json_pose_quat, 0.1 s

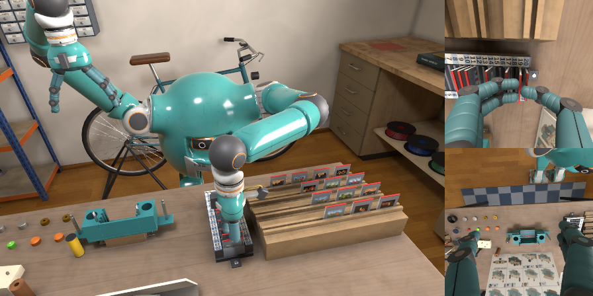R 311 -310 324, 0 0 -100, 0 100 0, 126, tips 0 -75 146, 12 74 147, -12 74 147. L 576 -2 61, 0 -1 -100, 100 -1 0, 2, tips 0 11 129, 12 -8 131, -12 -8 131. Base. Camera 1010 -64 598, -83 11 -55, 17 98 -6
{"right": {"position": [0.311, -0.310, 0.324], "rotation": [0.001, 0.000, 1.000, 0.000], "gripper": 0.126, "thumb": [0.000, -0.075, 0.146], "index": [0.012, 0.074, 0.147], "middle": [-0.012, 0.074, 0.147]}, "left": {"position": [0.576, -0.002, 0.061], "rotation": [0.001, 0.709, 0.705, -0.003], "gripper": 0.002, "thumb": [0.000, 0.011, 0.129], "index": [0.012, -0.008, 0.131], "middle": [-0.012, -0.008, 0.131]}, "base": [0.000, 0.000, 0.000]}

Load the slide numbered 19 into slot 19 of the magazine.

{"left": {"position": [0.576, -0.002, 0.064], "gripper": 0.013, "thumb": [0.000, 0.017, 0.129], "index": [0.012, -0.015, 0.131], "middle": [-0.012, -0.015, 0.131]}}
